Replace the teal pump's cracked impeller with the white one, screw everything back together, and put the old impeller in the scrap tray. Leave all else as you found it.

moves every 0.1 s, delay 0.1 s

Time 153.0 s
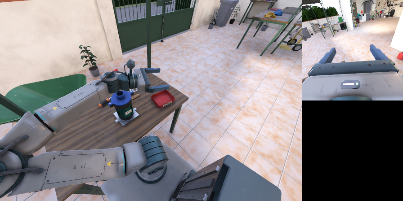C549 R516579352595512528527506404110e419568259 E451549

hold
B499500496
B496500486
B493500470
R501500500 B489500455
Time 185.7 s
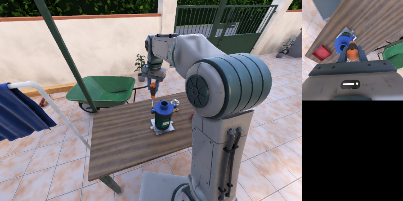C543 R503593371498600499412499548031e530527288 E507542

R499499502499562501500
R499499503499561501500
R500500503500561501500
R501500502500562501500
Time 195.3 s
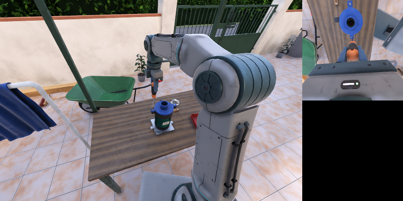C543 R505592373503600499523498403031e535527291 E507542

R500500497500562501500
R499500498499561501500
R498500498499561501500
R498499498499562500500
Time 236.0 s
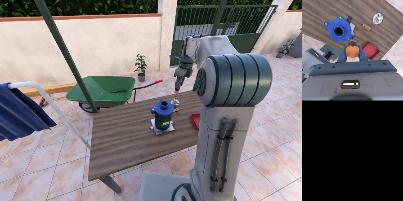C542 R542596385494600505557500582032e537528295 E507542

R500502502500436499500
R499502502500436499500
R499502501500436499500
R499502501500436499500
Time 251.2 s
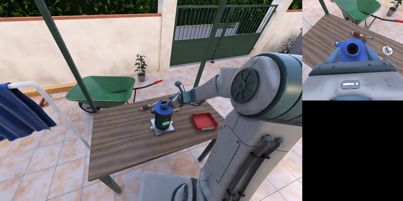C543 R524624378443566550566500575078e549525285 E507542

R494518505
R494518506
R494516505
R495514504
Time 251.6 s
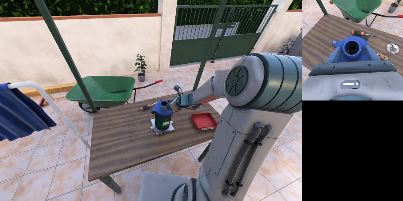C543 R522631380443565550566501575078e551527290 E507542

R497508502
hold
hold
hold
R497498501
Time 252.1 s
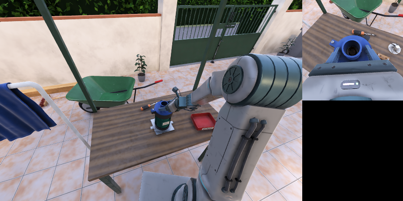C542 R521634381443565550566501575078e552528294 E507542

R495496502
hold
hold
hold
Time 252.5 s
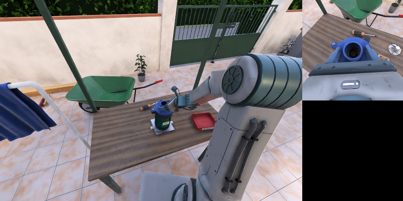C543 R519633381443565550566501575078e551528293 E507542

R500500500500500500460
R500500500500500500460
R500500500500500500460
R500500500500500500490
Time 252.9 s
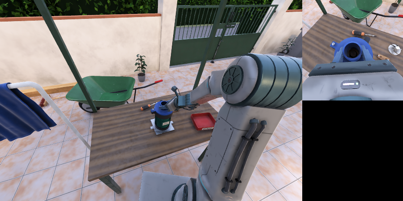C543 R519633381443566550566501575051e551528293 E507542

R500500500500500500490
R500500500500500500490
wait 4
R500492500
R500484500
R500477500
R498470499
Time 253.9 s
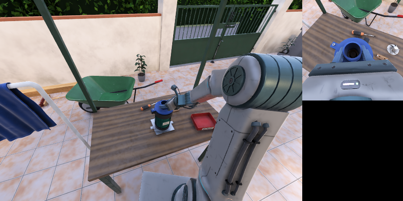C543 R519630381445567550567499574052e550527291 E507542

R497455495
R491443494499498504500
R482439492
R471452489499498502460
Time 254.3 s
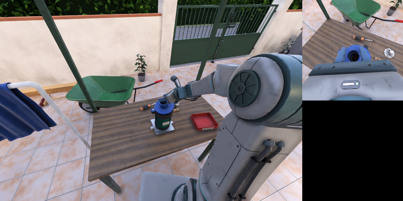C542 R516613381443566549566500575042e546524281 E507542

R472471493500498501460
R485487497500499500469
hold
hold
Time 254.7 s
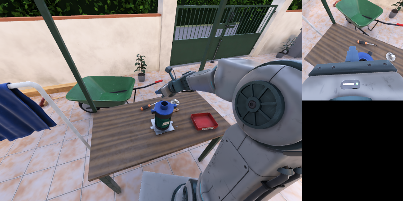C542 R508602378443566548565500576000e543522272 E507542

hold
R500500500
hold
hold
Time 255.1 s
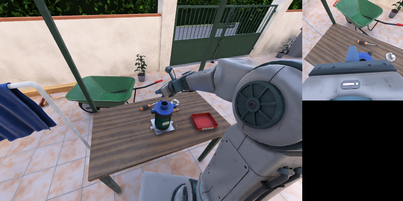C543 R508602378442566548565500576000e543522272 E507542

hold
hold
hold
hold
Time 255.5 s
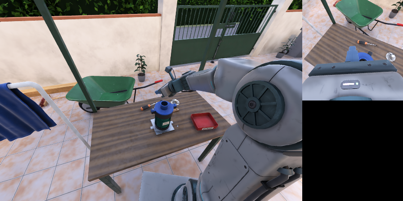C543 R508602378442566548565500576000e543522272 E507542

hold
hold
hold
R503493494500501500526
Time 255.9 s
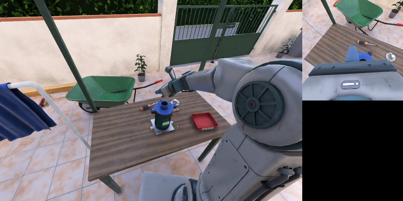C543 R508602378442566548565500576000e543522272 E507542

R506487486
R514487472500502499500
R521492461500503499500
R528501456500504500500
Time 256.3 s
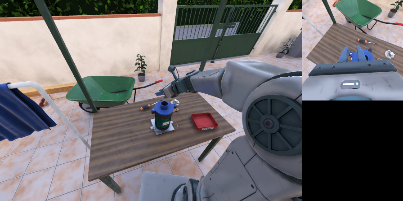C543 R512598370444566550566500575026e541521264 E507542

R533509458500504500500
R538521469500504500500
R541529482500505499500
R542536498500506499500
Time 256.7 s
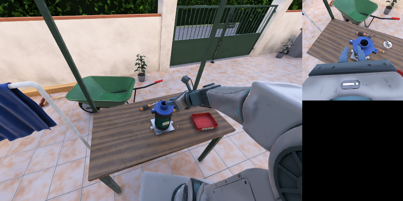C542 R525603355447566554571500571026e538521250 E507542

R540539510500507499500
R535543519500508500500
R531544523500509500500
R526546525501510500500
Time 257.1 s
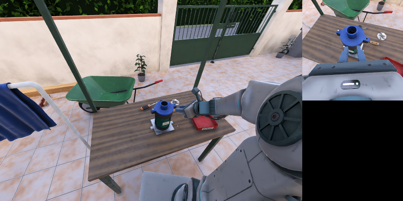C543 R542622361454566560579499562026e546521268 E507542

R522546526502511499500
R518548526503512500500
R515548526503513501500
R513550524504514502500
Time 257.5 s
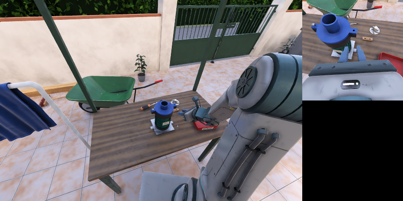C542 R549639370462564567586498550026e552525285 E507542

R510551522505514502500
R506553515505515502500
R503553508506515503500
R500549500506513503500
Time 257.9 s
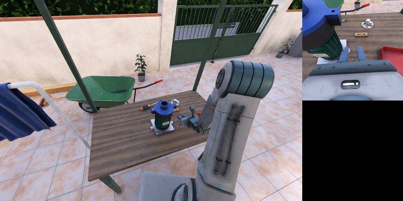C543 R553660378475558577595498532026e558538309 E507542

R500543497506511503500
R499532496504508502500
R499522496503505501500
R499511498
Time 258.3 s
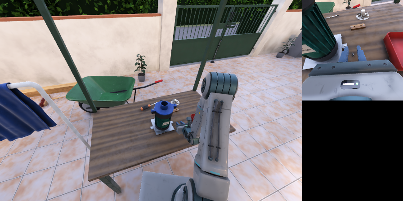C543 R553676376485552584598500518026e560556329 E507542

hold
hold
hold
hold
R500507500
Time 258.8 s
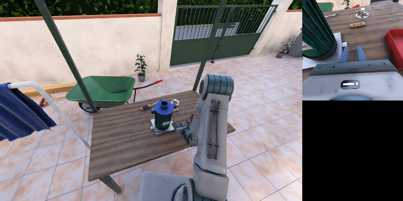C543 R553678376486551585599500517026e560560332 E507542

R499513501
R499517501
R499516501500499500500
R500512501
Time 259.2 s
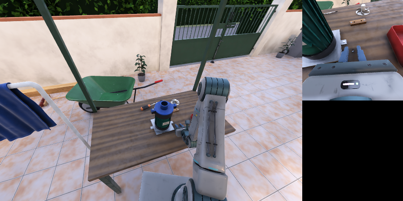C543 R553683376486551585599500517026e561564335 E507542

R501509500
hold
R500504499
hold
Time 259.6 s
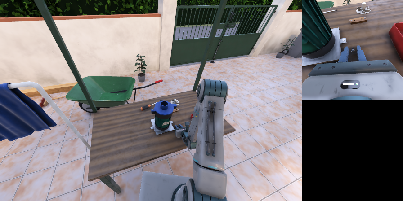C542 R553685377485550585598500518026e562568338 E507542

hold
R500502499498500500495
R500501499
R502500499499501499495
R501500499499500499500
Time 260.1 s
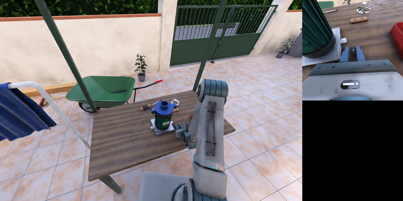C542 R553685377484551585598501518021e562568337 E507542

R500500499499500499495
hold
R500500500500500500497
hold
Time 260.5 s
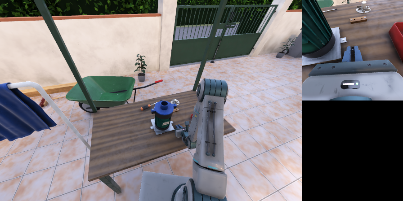C543 R553685376485552584598500517011e561567337 E507542

R501499500
R500491500
R500481500499499500497
R501468502497495498500
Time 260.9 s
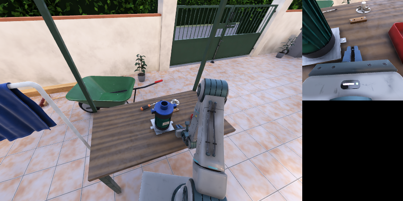C543 R553684376485552584598500518010e561566336 E507542

R503458505495491497500
R503450508492485495500
R504448509490482494500
R506450508490482493500
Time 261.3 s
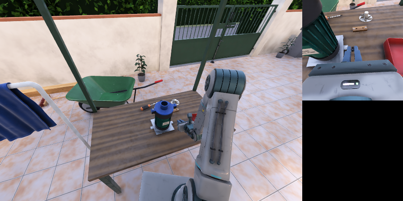C543 R553668378477558578595498530009e560547321 E507542

R507454507490483493500
R506457507491484493500
R506458508492484494500e486484476
R504458507491484494500e478489486
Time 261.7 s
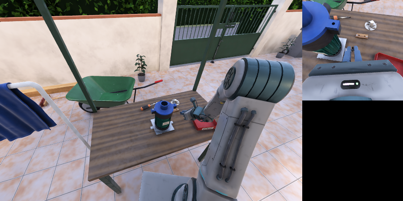C542 R556649382466570563585495553009e559533301 E507542

R501456507488483493500e477492491
R501453506485484490500
R498459506480488487500
R492468505477493484500
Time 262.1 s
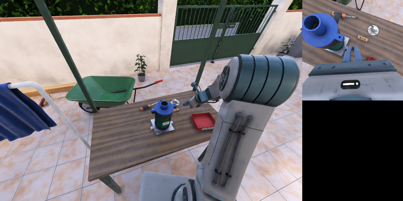C542 R557630385461582542570497571009e550529296 E507542

R485482504477500482500
R482494502478506480500
R479503501479510480500
R478507501479512480500
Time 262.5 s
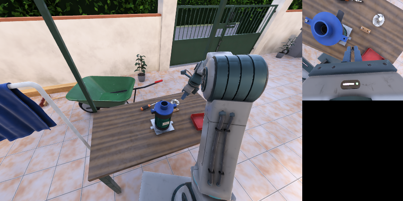C542 R552621387483598512568503573009e540531301 E507542

R478508499480513480500
R478508499482513481500
R482512499486510485500
R488516499490506490500
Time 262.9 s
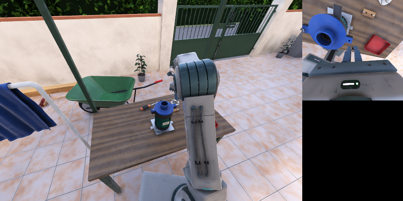C543 R544624386511598485580501560009e527539312 E507542

R495517499495503495500
R498515500
R500510499
hold
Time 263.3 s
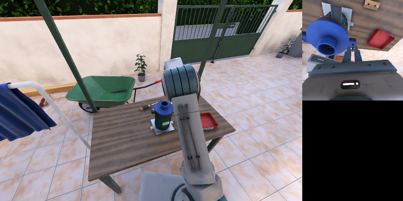C543 R540630386519595475584498555009e522545318 E507542

hold
hold
R501503501
R502505501
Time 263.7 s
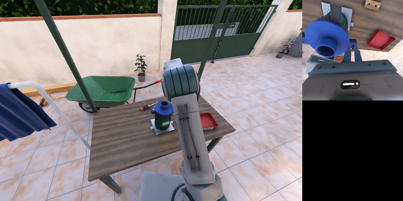C543 R540631386519595475583498555009e522545318 E507542

R502504501
hold
R500500500
hold
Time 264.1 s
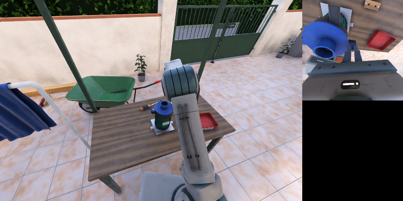C543 R541633386519595475583498555009e522546319 E507542

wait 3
R500501499
R500502499
R500503500
R500504500
R500504500
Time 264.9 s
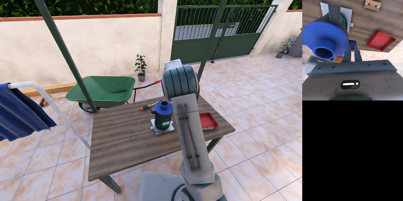C543 R541633386519595475583498555009e522546319 E507542

R500503500
hold
hold
hold
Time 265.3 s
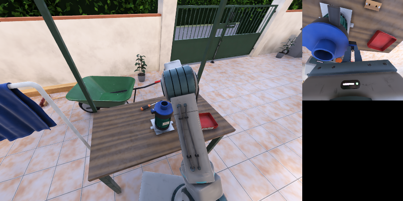C543 R541635386519595475583498555009e522546319 E507542

R500500500500500500516
hold
hold
hold
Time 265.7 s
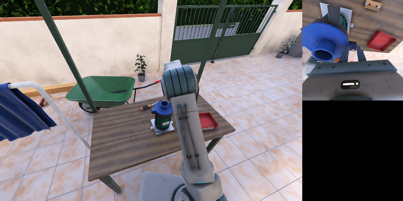C543 R541635386519595475583498555025e522546319 E507542

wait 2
R500491500
R498481499
R488471495502499503500
R475467491505497505500
R461471486507495507500
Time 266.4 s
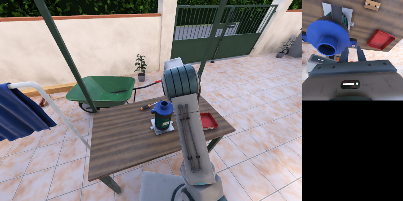C543 R539628386518595476583499555025e522544316 E507542

R450481482508494508500
R444494481509494508500
R445503481510495508500
R451515483509495508500
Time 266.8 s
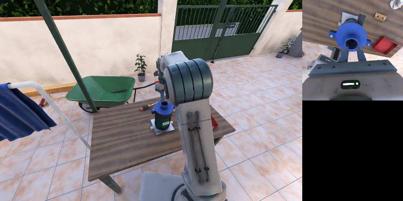C543 R520620379509599488579500562025e521535303 E507542

R460524486507496506500
R476526492504497504500
R489522496502498502500
R498513499
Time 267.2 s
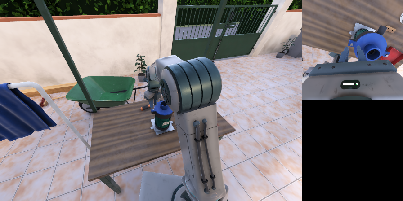C542 R504628373501600499575500566025e519532296 E507542

R500505500
hold
hold
hold
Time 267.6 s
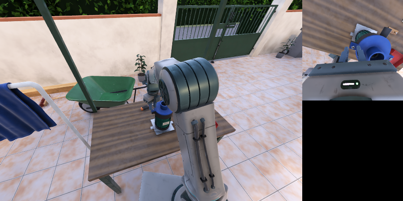C543 R503631373500600499574500567025e519532297 E507542

R500504500
R501508500
R501510500
R501508500501500501500
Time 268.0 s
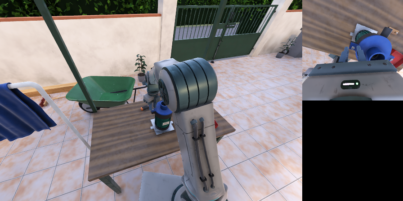C543 R503634373500600499575500567025e518533298 E507542

R501505500
hold
hold
hold
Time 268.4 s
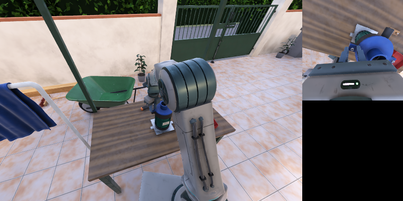C543 R504635373500600500574500567025e518533298 E507542

R500500499500500500495
hold
R500500500500500500495
hold
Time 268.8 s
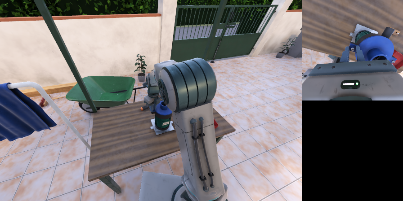C543 R504635373500600500574500567015e518533298 E507542

R500500500500500500495
hold
R500499500500500500497
hold
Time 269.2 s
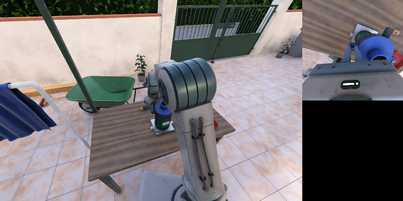C543 R504635373500600500574500567010e518533298 E507542

R500499500500500500497
hold
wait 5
R501499500
hold
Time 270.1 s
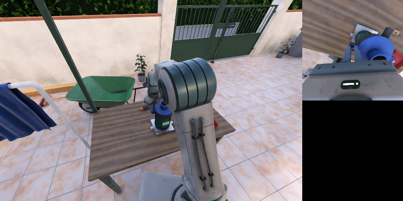C543 R504635373500600500574500567009e518533298 E507542

hold
R500500500500480499500
R500500500500459499500
R501499500500448499500
R501499500500447499500
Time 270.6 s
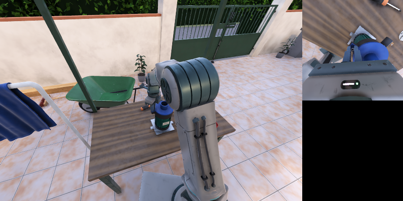C543 R504635373500600500546500589009e520533298 E507542

R500500500500447499500
R500500500500447500500
R500500500500447500500
R501500500501447499500
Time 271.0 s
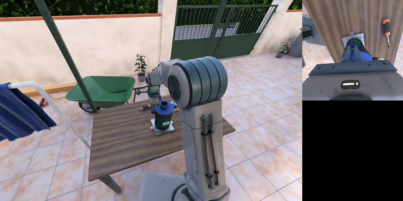C543 R504635373500600500472500596009e524532299 E507542

R500500500501448499500
R500500500500448499500
R501500501500447499500
R500500501500447499500
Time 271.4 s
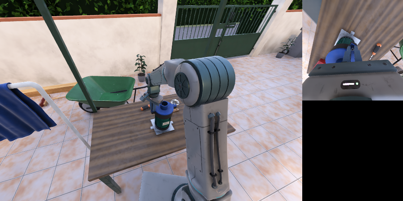C542 R504635373500600500414500552009e528532300 E507542

R501500501500447499500
R501500501500448499500
R500500501500447499500
R500500501501451500500
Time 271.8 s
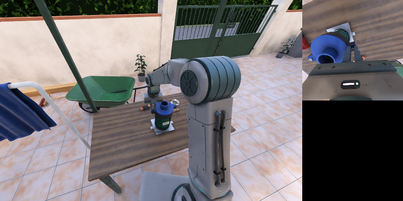C542 R504635373500600500402500480009e532532302 E507542

R500500501501468500500
hold
R500500500500498500500
hold
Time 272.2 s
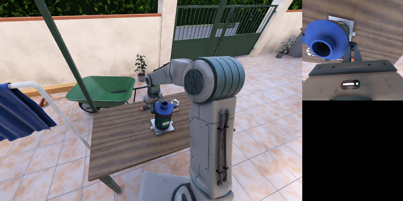C542 R504635373500600500417500444009e534532303 E507542

hold
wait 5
R500499500
R500498500
hold
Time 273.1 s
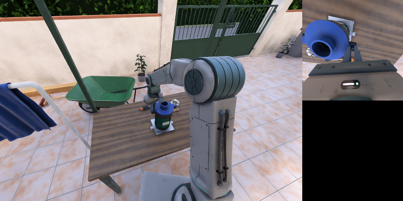C543 R504635373500600500417500445009e534532303 E507542

R501499500
hold
hold
R500501500
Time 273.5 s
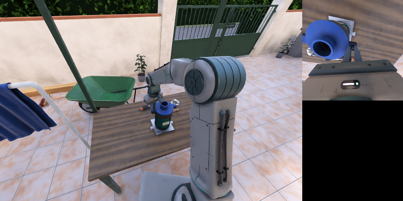C543 R504634373500600500417500445009e534532302 E507542

R500502500
hold
hold
hold
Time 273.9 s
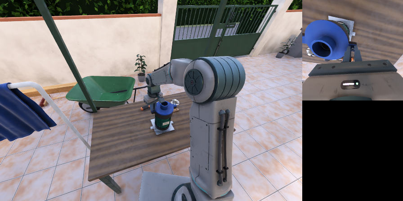C543 R504635373500600500417500445009e534532303 E507542

R500500500500500500520
hold
hold
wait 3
R500490500500500500540
